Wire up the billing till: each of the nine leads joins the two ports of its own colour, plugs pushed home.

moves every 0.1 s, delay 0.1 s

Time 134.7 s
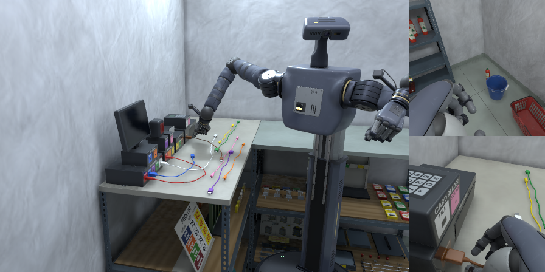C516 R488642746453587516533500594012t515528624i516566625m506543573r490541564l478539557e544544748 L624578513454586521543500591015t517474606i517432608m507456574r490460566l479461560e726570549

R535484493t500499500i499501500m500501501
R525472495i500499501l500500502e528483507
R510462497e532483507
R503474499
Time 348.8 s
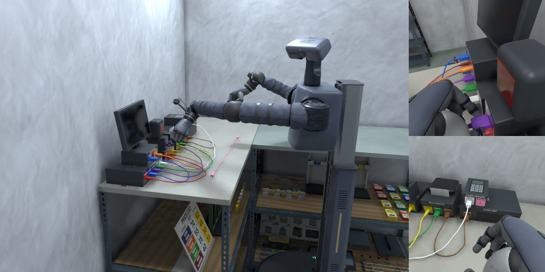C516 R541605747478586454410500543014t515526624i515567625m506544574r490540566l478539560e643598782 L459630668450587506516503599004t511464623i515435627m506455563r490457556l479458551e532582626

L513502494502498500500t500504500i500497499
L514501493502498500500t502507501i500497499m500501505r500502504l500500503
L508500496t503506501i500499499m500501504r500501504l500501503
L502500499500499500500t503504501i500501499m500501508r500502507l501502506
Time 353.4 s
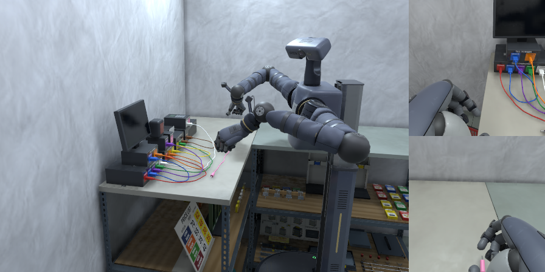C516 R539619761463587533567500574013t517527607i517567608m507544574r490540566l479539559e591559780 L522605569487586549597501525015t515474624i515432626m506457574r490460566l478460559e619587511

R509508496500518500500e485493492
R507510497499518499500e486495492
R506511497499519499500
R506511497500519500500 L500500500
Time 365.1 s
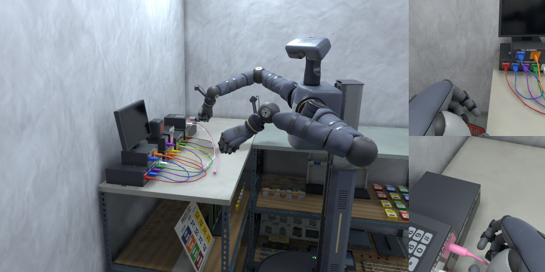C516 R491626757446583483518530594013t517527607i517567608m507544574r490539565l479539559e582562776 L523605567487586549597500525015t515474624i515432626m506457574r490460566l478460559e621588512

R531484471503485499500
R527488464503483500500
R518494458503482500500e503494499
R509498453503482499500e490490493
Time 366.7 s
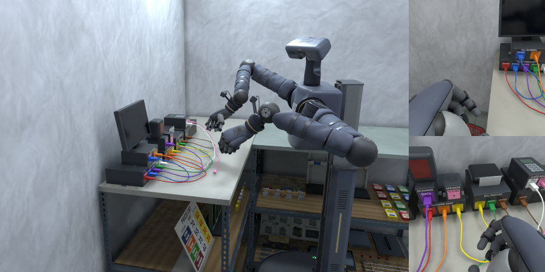C516 R511620676474587457427512568013t518527607i517567608m507544574r490540566l478539560e560550754 L523605567487586549597501525015t515474624i515432626m506457574r490460566l478460559e621588512

R505500450502483503500
R504501451501483503500
R504508458501482503500
R503517467501482503500
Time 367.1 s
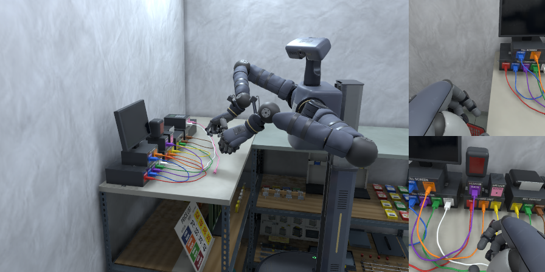C516 R513621653482587454412507547013t518527607i517567608m507544574r490540566l478539560e551549740 L523605567487586549597501525015t515474624i515432626m506457574r490460566l478460559e621588512

R501528479500484503500e489517491
R500537490500484503500
R500541497500485503500
R500539501500487503500
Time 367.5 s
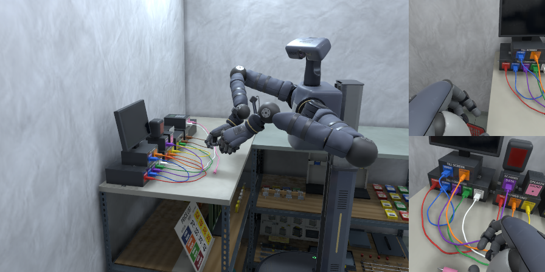C516 R514634645491587451403502522013t518527607i517567608m507544574r490540566l478539560e546557735 L523605567487586549597501525015t515474624i515432626m506457574r490460566l478460559e621588512

R500524502
R500507501500498500500
hold
hold
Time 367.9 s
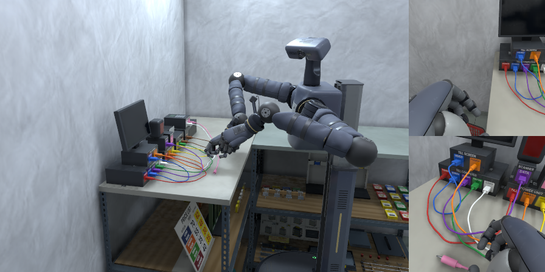C516 R514643645494587451401500513013t518527607i517567608m507544574r490540566l478539560e544565737 L523605567487586549597501525015t515474624i515432626m506457574r490460566l478460559e620588512

R499510489499502500500
R497521478499503501500e487519475
R497525476500503501500
R498523479e491527479
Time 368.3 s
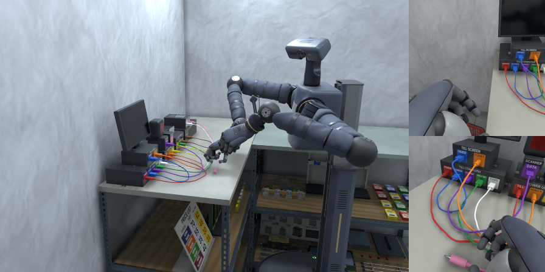C516 R513650638492586450401500516013t518527607i517567608m507544574r490540566l478539560e540572728 L523605567487586549597500525015t515474624i515432626m506457574r490460566l478460559e620588512

R499519487500501500500e495531491
R500515495e499524498
R500509500e500512499
Re500503499
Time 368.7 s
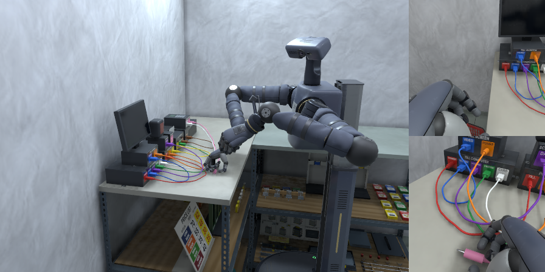C516 R513657634491586450401500517013t518527607i517567608m507544574r490540566l478539560e539581726 L523605568487586549597501525015t515474624i515432626m506457574r490460566l478460559e621588512

hold
Rt499500500
R500500500
Rt500505500i501495500
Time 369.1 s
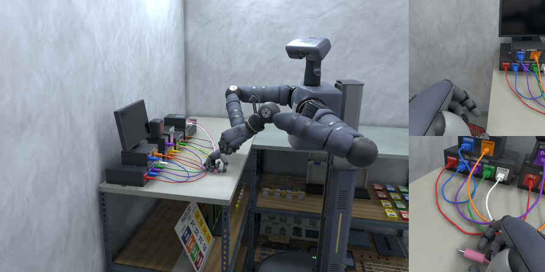C516 R513657634491586450402500517013t518527606i517567608m507544574r490540566l478539560e539581726 L523605567487586549597501525015t515474624i515432626m506457574r490460566l478460559e621588512

hold
Ri500495500
Ri500495500
Ri500495500
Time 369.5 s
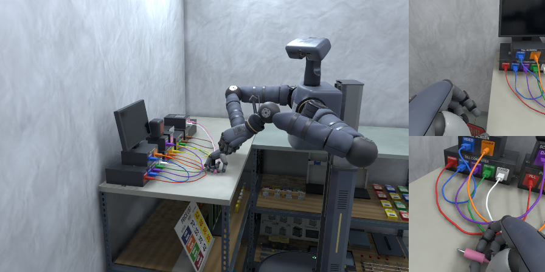C516 R513657634491586450402500517006t518531606i518562608m507544574r490540566l478539560e539581726 L523605567487586549597501525015t515474624i515432626m506457574r490460566l478460559e621588512

Rt500502500i501495500
Rt500503500i501495500
Rt499500500i500499500
Rt500503498i500496498m499500499r500500499l501500499
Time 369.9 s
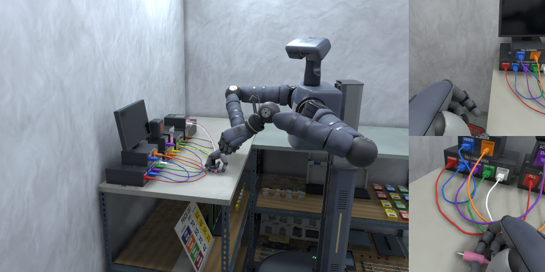C516 R513657634491586450402500517003t518533607i519557609m507544574r490540566l478539560e539581726 L523605567487586549597501525015t515474624i515432626m506457574r490460566l478460559e620588512

Rt500507496i501493496m500500497r500500497l501500497
Rt501509496i502492496
Rt500506498i501494497m500500497r500500497
R500497500t500503499i500496499m500500497r500500497l501500497
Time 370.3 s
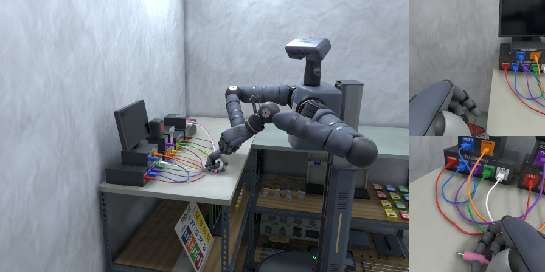C516 R513657634491586450402500517001t518534606i519556608m507544571r490540563l479539557e539581726 L523605567487586549597501525015t515474624i515432626m506457574r490460566l478460559e621588512

R500491500500501500500m500500497
R499481502500505500500i501496498m500500497r500500497
R499470504500511500500m500500497r500501498l500501498
R499464505500516500500
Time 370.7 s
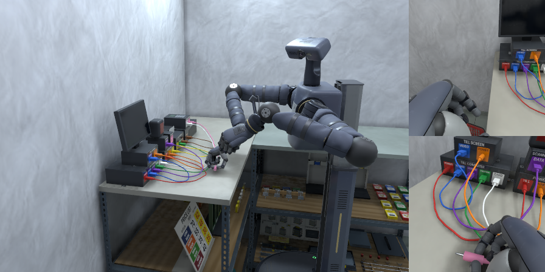C516 R512651635488586451403500523002t517534607i519556608m507544568r490540560l479539554e539579726 L523605567487586549597500525015t515474624i515432626m506457574r490460566l478460559e621588512

R498462505500518500500t501504498m500501498r500501499
R497463505501518500500t501505497i501495497m500501498r500501498l500501499e499478489
R497464505501518499500t501506497i501494497m500501498e500476487
R496466507500518499500m500500498l500501498
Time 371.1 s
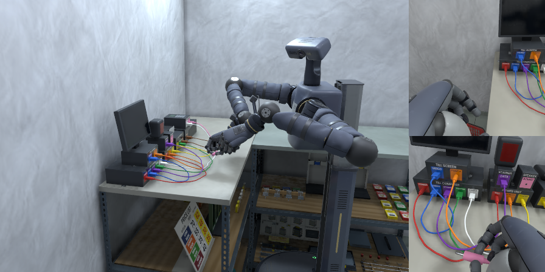C516 R510632637474587457414500551002t518534606i519556608m507545564r490541558l479541553e539567721 L523605567487586549597501525015t515474624i515432626m506457574r490460566l478460559e621588512

R494471511500518500500t500507497i501493496r499501498
R491477516501518500500t500506497
R488483520501518500500t500505497i501494497
R485489524500518500500t501503498i501496498r500501500
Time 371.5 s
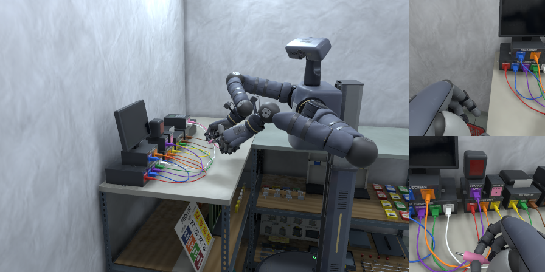C516 R506621644464587466432500573002t517534606i519556608m507545563r490542556l478542551e540562719 L523605567487586549597501525015t515474624i515432626m506457574r490460566l478460559e621588512

R483495528500518500500m500500501l500500501
R482498530500518500500r500500501
R481500531500518500500
R481501532500518500500
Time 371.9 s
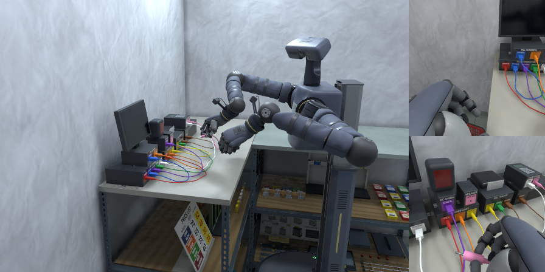C516 R499620656457587475451500587002t518534606i519556608m507545564r490542557l478542552e540562722 L523605567487586549597501525015t515474624i515432626m506457574r490460566l478460559e621588512

R481501532500518500500
R481500531501518500500
R481500531501519499500
R480503529500518500500
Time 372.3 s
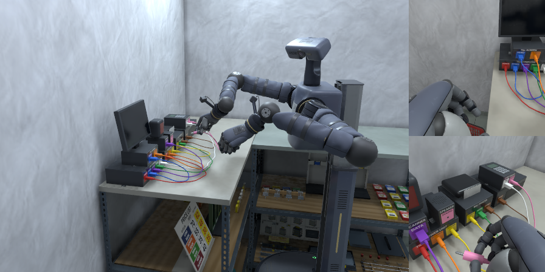C516 R490620671452587489478500597002t518534606i519556608m507545564r490542557l478542552e541563725 L523605567487586549597501525015t515474624i515432626m506457574r490460566l478460559e621588512

R481507525500518500500
R482514519500518500500
R482523512500518500500
R481527507500516500500
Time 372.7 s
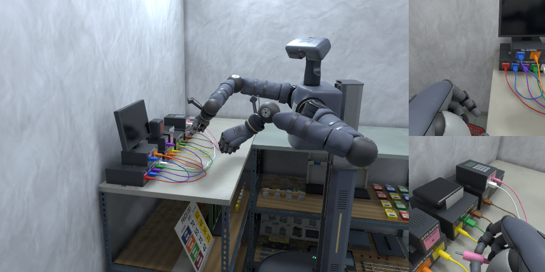C516 R482625681451587502506501600002t518534606i519556608m507545564r490542557l478542552e540567724 L523605567487586549597501525015t515474624i515432626m506457574r490460566l478460559e621588512

R480525504500514500500m500500501
R479518504500509500500t500504498
R479509505t500505497i501494497m500500499r500501499
R485503505500501501500t500506497l500500499
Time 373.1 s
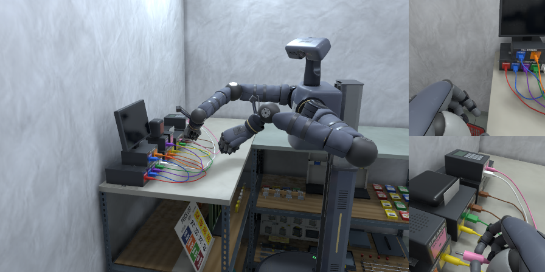C516 R471635684453588511523500597002t518534606i519556608m507545565r490542557l478542552e537576713 L523605567487586549597501525015t515474624i515432626m506457574r490460566l478460559e621588512

R494501502t500505497
Rt500504498i500495497m500500499
R500499500t500503498i500496498l501500500
Rm500500501l501500501
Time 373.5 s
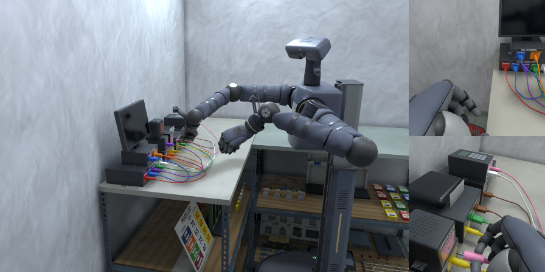C516 R470635684452587511524501597002t518534606i518556608m507545563r490543556l478542551e537577712 L523605567487586549597501525015t515474624i515432626m506457574r490460566l478460559e621588512

Rr500499501
hold
R499499502501500500500
R497499503
R495500502
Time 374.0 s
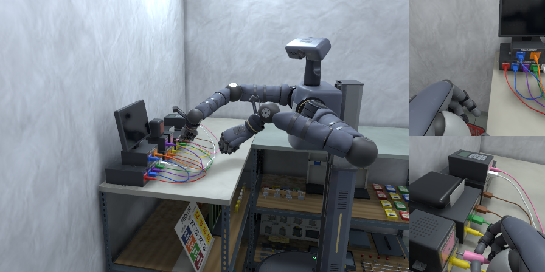C516 R469635685452587512524500597002t518534606i518557608m507545564r490542557l478541552e537577712 L523605567487586549597501525015t515474624i515432626m506457574r490460566l478460559e621588512

R494500502
R495500502
R495500501
R495500501
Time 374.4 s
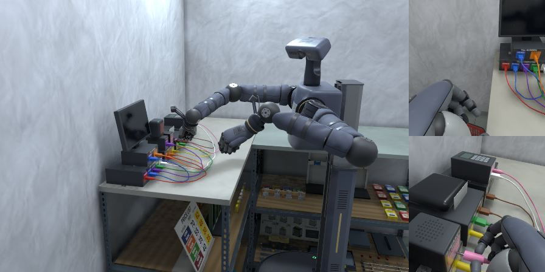C516 R467635686452587512524500597002t518534606i518557608m507545564r490542558l478541552e537577711 L523605567487586549597501525015t515474624i515432626m506457574r490460566l478460559e621588512

R496500501
R497500501
Ri501495497
R498500501t501504498i501494497r500501499
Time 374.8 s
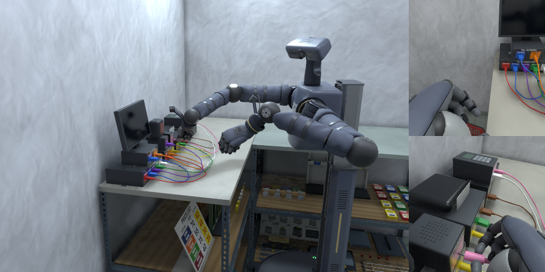C516 R466635686452587512524500597002t517534606i518557608m507545564r490542558l478541552e537577710 L523605567487586549597501525015t515474624i515432626m506457574r490460566l478460559e621588512

Rt501505498i501493497m500500499l500500499
R498500501t502508497i502491496
R495500500t502514492i503485491m500500501l501500500
R492500500t503520488i504481486m500500501
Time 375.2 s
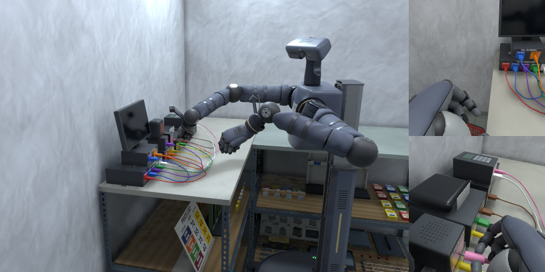C516 R465635686452587512524500597001t517534606i519556608m507545564r490543557l478542551e537577710 L523605567487586549597501525015t515474624i515432626m506457574r490460566l478460559e621588512

R490500501m500500499
R490501501t504520488i504480486
R489500501r500500499l500500499
R488500502
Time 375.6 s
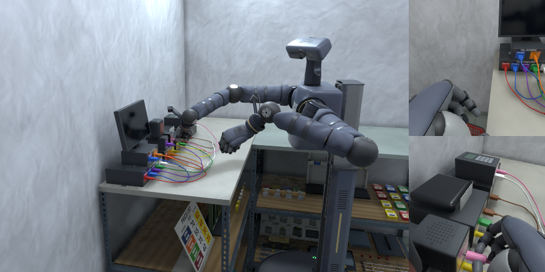C516 R463635686453587512524500597000t515535605i519557608m507545563r490543557l479542552e537578708 L523605567487586549597501525015t515474624i515432626m506457574r490460566l478460559e621588512

R488501502
R489501502e499506496
hold
hold
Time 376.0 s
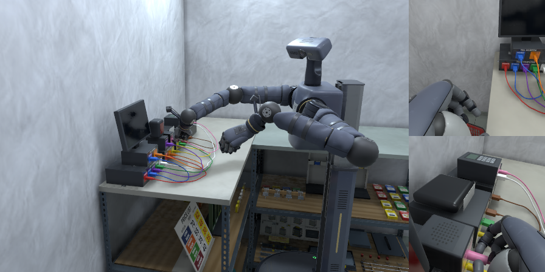C516 R462635686453587512524500597000t515536605i518557608m507545563r490543556l478541551e537579706 L524605567487586549597501525015t515474624i515432626m506457574r490460566l478460559e621588512

R495500501
R497500501
R498500501
hold
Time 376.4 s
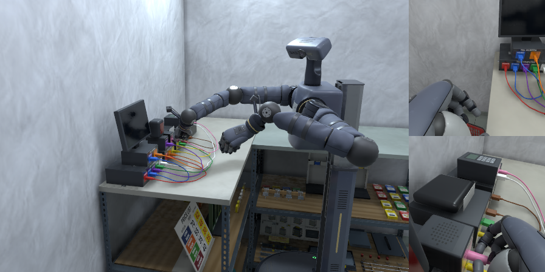C516 R462635686452587512524500597000t515536605i518557608m507545563r490543556l478541551e537579707 L523605567487586549597501525015t515474624i515432626m506457574r490460566l478460559e621588512

hold
Rt503515492i503484490
R499500500t501505498i501494497
R503501499t500499500i500501500
R508501497t500498500i499502500
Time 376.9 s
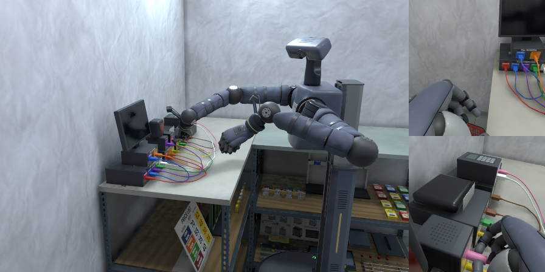C516 R462635686452587512524500597000t515535605i519557608m507545563r490543556l478541551e537579707 L523605567487586549597501525015t515474624i515432626m506457574r490460566l478460559e621588512

R514502496t500496501i500503500
R517502496500500501500t499496500i499503500
R511500498t500495500i499506499m500499505r500500503l500500503
R503500499t501498500i499504499m500498507r500499504l500499503
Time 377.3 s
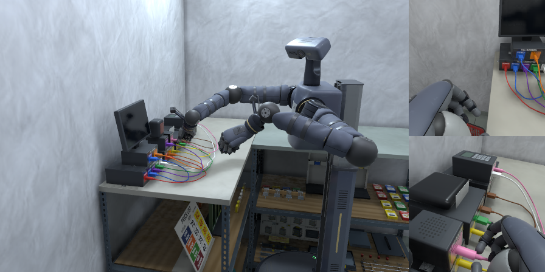C516 R467636685452587512524500597006t516531606i518560609m507545563r490543556l478541551e537579711 L523605567487586549597501525015t515474624i515432626m506457574r490460566l478460559e621588512

Ri500502499m500498508r500498507l501498506
Rt502501501m500500506r500499504l500499504
R501498500t501496500i500505500m500501504r500501503l500500503
R505490499t500490501i499510500m500501503r500500502l500500502
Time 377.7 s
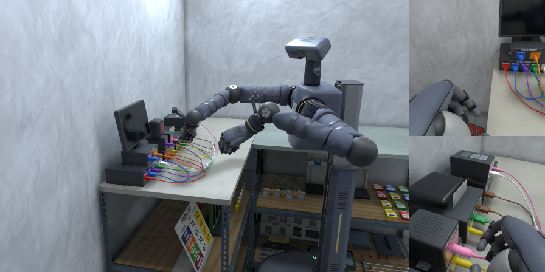C516 R468636684451587512524500597009t517529606i518564608m507542571r490541562l479540556e537579711 L523605567487586549597500525015t515474624i515432626m506457574r490460566l478460559e621588512

R511481498t499490501
R523477495t499494500e503480512
R536476492r500499502l500500501e505466511
R543475490500500500500e507458506
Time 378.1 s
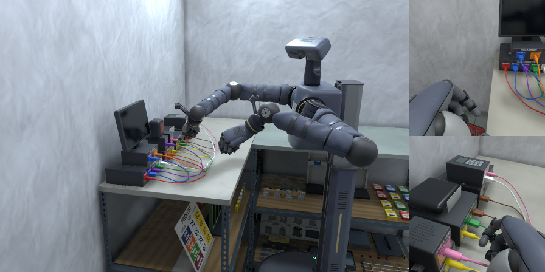C516 R473629683451587512524500597024t516520607i517574608m507543574r490541564l478540558e537573714 L523605567487586549597500525015t515474624i515432626m506457574r490460566l478460559e621588512

R545473489e510454502
R544472489l501499501e513451497
R542470490e517449492
R542468490e520452492
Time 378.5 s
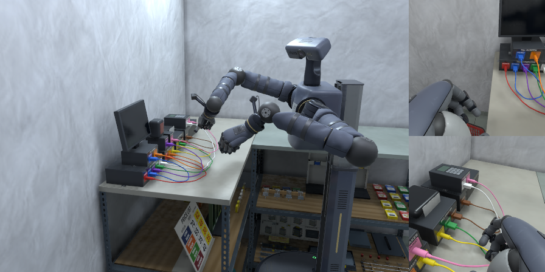C516 R493617678451586511523500597024t516520606i517574608m507543574r490540566l478539559e542553715 L523605567487586549597501525015t515474624i515432626m506457574r490460566l478460559e621588512

R538469491e521457491
R523481495e515473493
R508494498
hold
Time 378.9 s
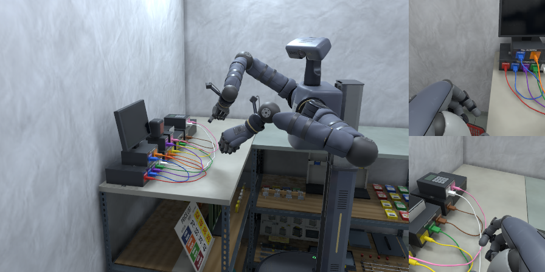C516 R508605675451586512523500597024t516520606i517574608m507543574r490540566l479539560e550536712 L523605567487586549597501525015t515474624i515432626m506457574r490460566l478460559e621588512

hold
hold
hold
hold
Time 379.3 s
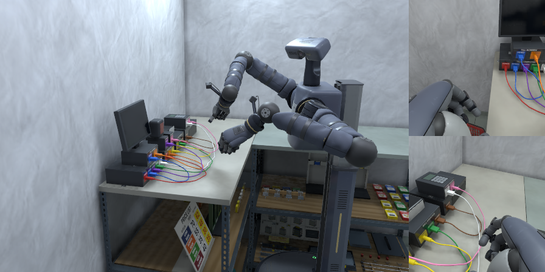C516 R508605675451587512524500597024t516520606i517574608m507543574r490540566l479539560e550536712 L523605567487586549597500525015t515474624i515432626m506457574r490460566l478460559e620588512

R500500500
hold
hold
hold
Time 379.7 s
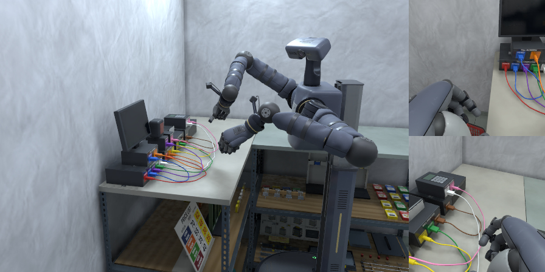C516 R508605675451587512524500597024t516520606i517574608m507543574r490540566l479539560e550536712 L523605567487586549597501525015t515474624i515432626m506457574r490460566l478460559e620588512

hold
hold
hold
hold
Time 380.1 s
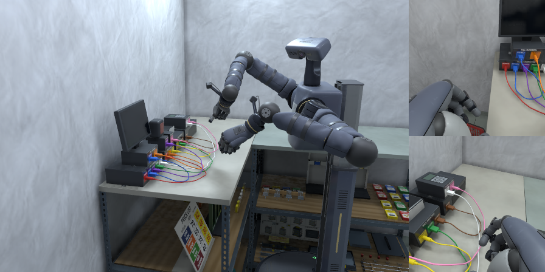C516 R508605675451587512524500597024t516520606i517574608m507543574r490540566l479539560e550536712 L523605567487586549597501525015t515474624i515432626m506457574r490460566l478460559e620588512

hold
hold
hold
hold
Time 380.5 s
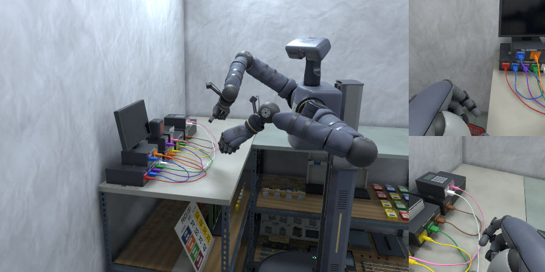C516 R508605675451587512524500597024t516520606i517574608m507543574r490540566l479539560e550536712 L523605567487586549597501525015t515474624i515432626m506457574r490460566l478460559e620588512

done
